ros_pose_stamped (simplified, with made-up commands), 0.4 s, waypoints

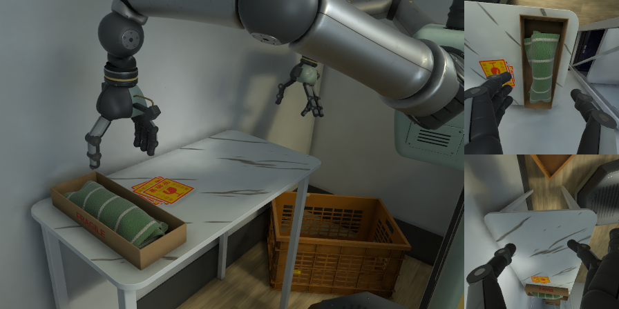R 478 -223 155, 19 21 -96, -97 19 -15, 86, tips 0 -53 145, 23 102 129, 0 51 147, -23 103 129. L 597 460 196, 10 -2 -99, 18 98 0, 100, tips 0 59 145, 23 -57 147, 0 -58 147, -23 -58 147. Base. Camera 85 960 516, 42 -81 -41, -87 -48 6
right_pose: {position: {x: 0.4782, y: -0.2233, z: 0.1550}, orientation: {x: -0.635, y: 0.759, z: 0.020, w: 0.139}}
right_gripper: {position: 0.0864}
right_thumb: {thumb_x: 0.0000, thumb_y: -0.0532, thumb_z: 0.1447}
right_index: {index_x: 0.0230, index_y: 0.1023, index_z: 0.1289}
right_middle: {middle_x: 0.0000, middle_y: 0.0509, middle_z: 0.1467}
right_ring: {ring_x: -0.0230, ring_y: 0.1027, ring_z: 0.1291}
left_pose: {position: {x: 0.5966, y: 0.4595, z: 0.1963}, orientation: {x: 0.090, y: 0.995, z: -0.005, w: 0.053}}
left_gripper: {position: 0.0997}
left_thumb: {thumb_x: 0.0000, thumb_y: 0.0593, thumb_z: 0.1453}
left_index: {index_x: 0.0230, index_y: -0.0572, index_z: 0.1472}
left_middle: {middle_x: 0.0000, middle_y: -0.0581, middle_z: 0.1471}
left_ring: {ring_x: -0.0230, ring_y: -0.0578, ring_z: 0.1469}
base: {forward: 0.0000, left: 0.0000, turn_left: 0.000}

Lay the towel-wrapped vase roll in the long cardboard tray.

finished: true
